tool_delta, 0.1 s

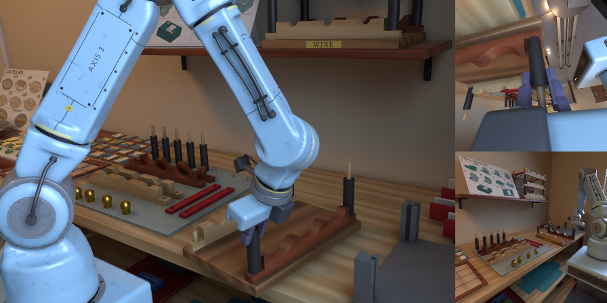R 30 379 715, -26 93 28, -73 0 -68, 22. Camera 492, -2 30 95, 100 6 0

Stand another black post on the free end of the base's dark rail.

R501500502500500500478
